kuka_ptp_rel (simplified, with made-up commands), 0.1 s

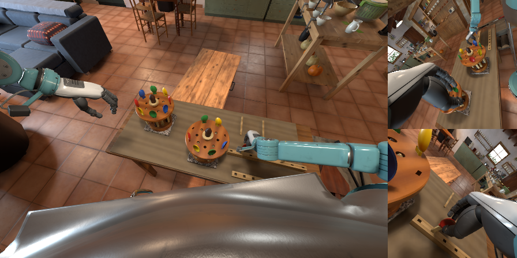R joints 31 61 -83 114 0 -66 104, 342 -309 152, 0 0 -100, 93 -37 0, 24, tips 15 27 125, 21 66 125, 4 66 125. L joints 44 60 -34 112 91 -76 -28, 407 249 425, 0 0 -100, -39 92 0, 28, tips 15 -25 125, 22 -68 126, 4 -68 125. Torso joints 520. Base. Camera 87 -9 783, 52 -7 -85, -13 -99 0

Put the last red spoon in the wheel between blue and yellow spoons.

R: PTP_REL {A1 -0.12, A2 0.04, A3 -0.01, A4 -0.27, A5 -0.13, A6 0.31, A7 0.09}
R: GRIP(19.0)
R: SET_thumb({thumb_x -0.1, thumb_y 5.3, thumb_z 0.0})
R: SET_index({index_x 0.0, index_y -3.2, index_z 0.0})
R: SET_middle({middle_x 0.0, middle_y -1.9, middle_z 1.0})
L: GRIP(28.1)
